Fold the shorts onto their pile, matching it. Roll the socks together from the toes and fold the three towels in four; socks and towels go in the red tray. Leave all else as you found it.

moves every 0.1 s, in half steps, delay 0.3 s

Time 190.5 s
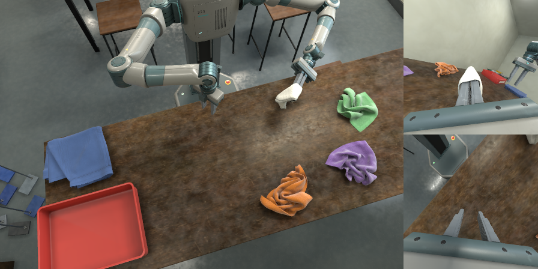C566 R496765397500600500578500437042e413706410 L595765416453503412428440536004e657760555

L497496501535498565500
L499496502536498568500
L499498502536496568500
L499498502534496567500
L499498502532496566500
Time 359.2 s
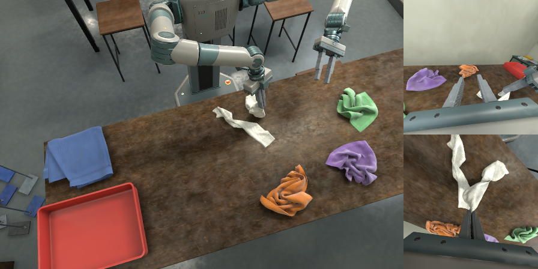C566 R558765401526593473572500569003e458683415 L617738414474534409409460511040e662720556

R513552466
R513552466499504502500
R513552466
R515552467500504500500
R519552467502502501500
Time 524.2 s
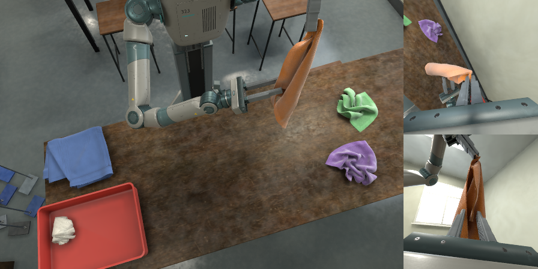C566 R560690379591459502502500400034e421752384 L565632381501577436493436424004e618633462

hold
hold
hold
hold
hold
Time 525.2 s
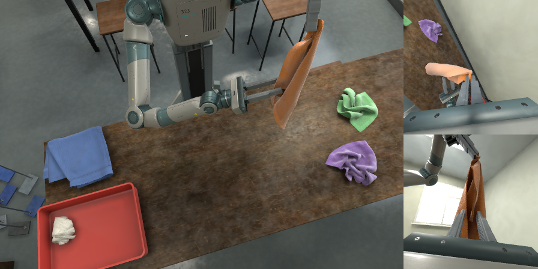C566 R560690379591459502502500400034e421752384 L565632381501577436493436424004e618633462

R498498499498500499466
R499498497
R498496499
hold
R496496500
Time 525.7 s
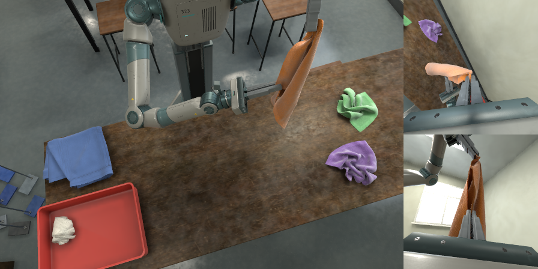C566 R560690379591459502502500400003e421752383 L565632381501577436493436424004e618633462

R493496502
R493496502
hold
hold
hold
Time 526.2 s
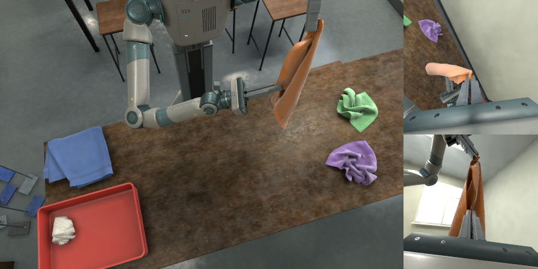C566 R560690379591459502502500400003e420751383 L565632381501577436493436424004e618633462

hold
hold
R495498502
R493498502
hold
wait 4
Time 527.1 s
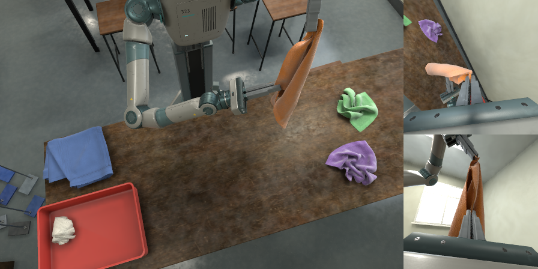C566 R559690378591459502502500400003e419751383 L565632381501577436493436424004e618633462

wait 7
R480488501501498515500 L503504503
R461480500499496532500 L509510505
R449474500498494540500e400328431 L512512507
R447478499497494542500 L512512509
R451480498496494537500 L510512508
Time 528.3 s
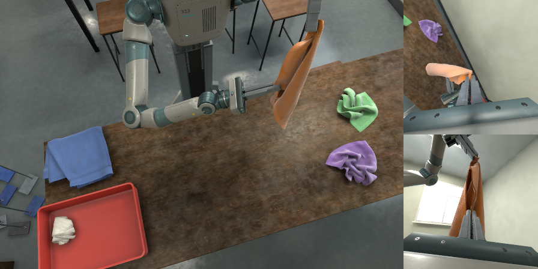C566 R557689378593463502502500400003e418749382 L566633381501577436493436424004e619633462

R458482499498496533500 L510510506
R464484499497496529500 L510508506
R467486502498496527500 L510508506
R470486501499496525500 L509508505
R471488502498496523500 L507506505
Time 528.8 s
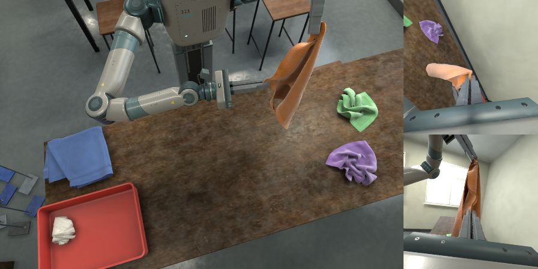C566 R547685377599491506506499400003e398711371 L568636382501576436493436424004e622636464

R472488500498498523500 L507504505
R471488502498498523500 L507506505
R468486500499498525500 L508506507
R466486500499496525500e522318577 L508508507
R465484497496498526500e528334582 L509508505
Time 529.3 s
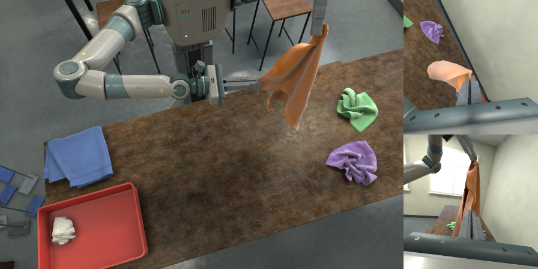C566 R540682376599509509509500400003e389670375 L571638382501577436493436424004e624638465

R470484499488498530500e542348587 L509516505
R477480500483500534500e552356593 L509522505
R483478500478500534500e559370596 L509528505
R485476499476500534500e562386595 L509528505
R484476498476500534500e563402593 L509530505
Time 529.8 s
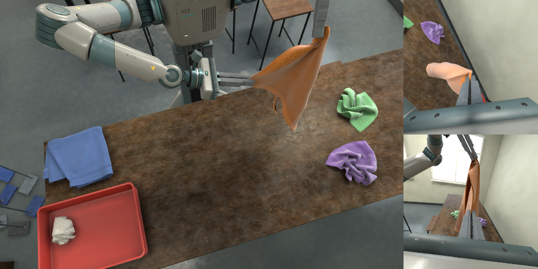C566 R533679376595528510511498401003e392632391 L573641383501577436493436424004e626640466

R482476497476500534500e562416590 L509530505
R482476497476500534500e561428586 L507530505
R480476497476500534500e553442574 L507528505
R480476497476500534500e544456564 L504528506
R479476498476500534500e540464556 L504528506
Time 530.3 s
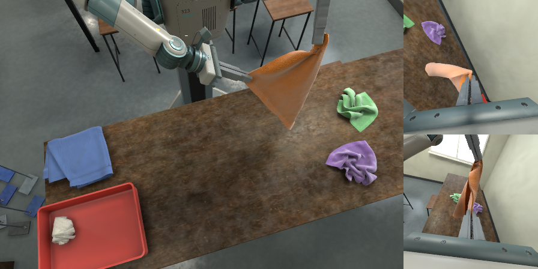C566 R530674375585553503514483402003e405606413 L575648384501576436493436424004e629645468

R480474497476500534500e541470554 L505530504
R478472496474500533500e542472553 L507528505
R478472496476500534500e544474551 L507528505
R478474496477500532500e544478547 L506526507
R484482498485500522500 L504518506
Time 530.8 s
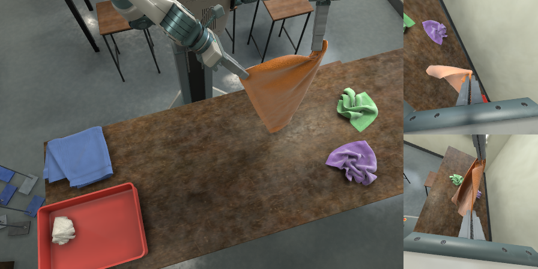C566 R526669374568573491520470407003e414596429 L577655384501577436493436424004e632650470

R490490498492500510500
L496500500
hold
hold
hold
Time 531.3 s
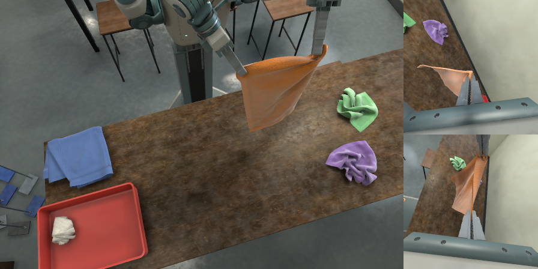C566 R524665373554582481526463411003e422591438 L579660385501576436493436424004e635653472

R498498506
R499498508 L499496504
hold
hold
hold
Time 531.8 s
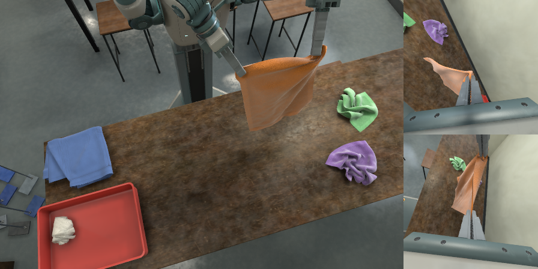C566 R523665372554582481526463411003e422591438 L579660385501577436493436424004e635653472

hold
hold
hold
hold
hold
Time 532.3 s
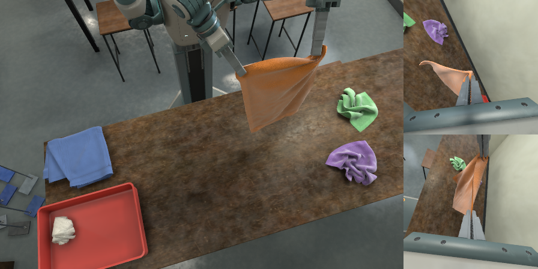C566 R523665373554582482526463411003e422591438 L579660384501577436493436424004e634653472

hold
R495498502
hold
hold
hold
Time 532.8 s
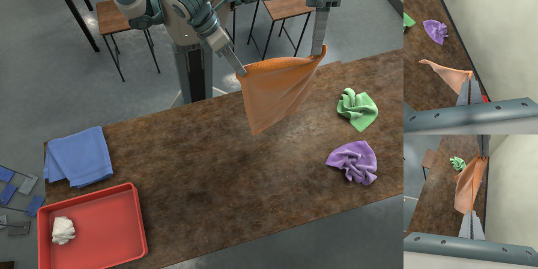C566 R523665373554582481526463411003e422591438 L579660385501577436493436424004e635653472

hold
hold
hold
hold
hold
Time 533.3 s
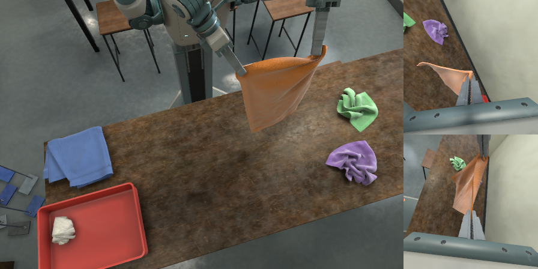C566 R523665373554582481526463411003e422591439 L579660385501577436493436424004e635653472

hold
hold
hold
hold
hold
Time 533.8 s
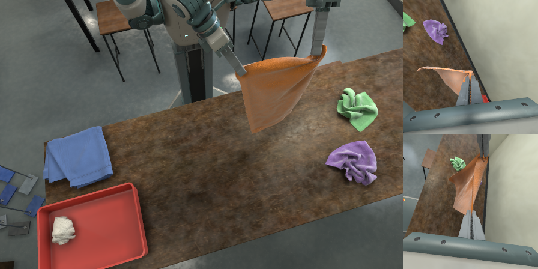C566 R523665373554582481526463411003e422591439 L579660385501577436493436424004e635653472

hold
hold
hold
hold
hold
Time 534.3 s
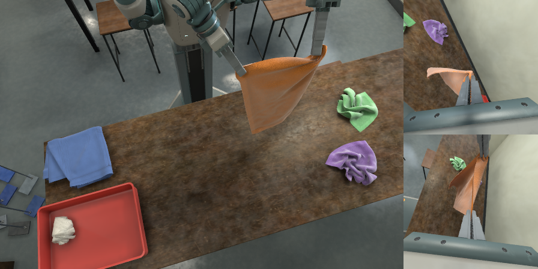C566 R523665373554582481526463411003e422591439 L579660385501577436493436424004e635653472

hold
hold
hold
hold
hold
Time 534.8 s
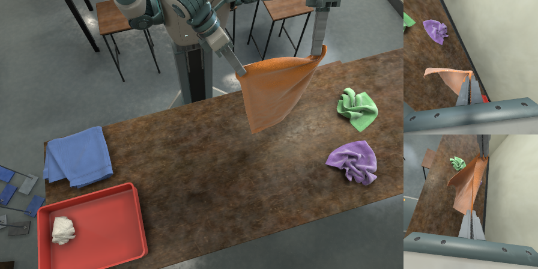C566 R523665373554582481526463411003e422591439 L579660385501577436493436424004e635653472

hold
hold
hold
hold
hold
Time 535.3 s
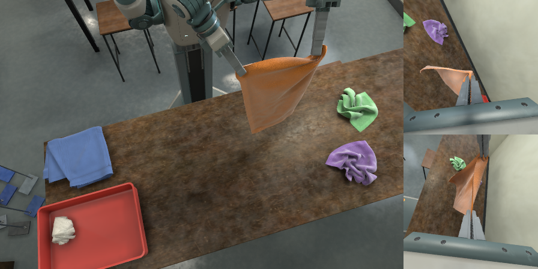C566 R523665373554582481526463411003e422591439 L579660385501577436493436424004e635653472

hold
hold
hold
hold
hold
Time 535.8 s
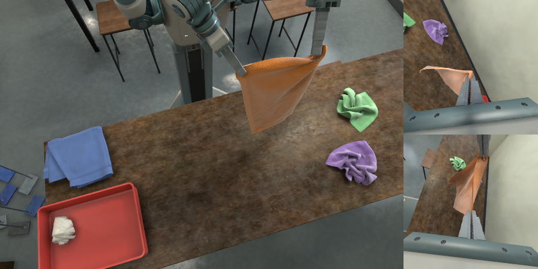C566 R523665373554582481526463411003e422591439 L579660385501577436493436424004e635653472

hold
hold
hold
hold
hold
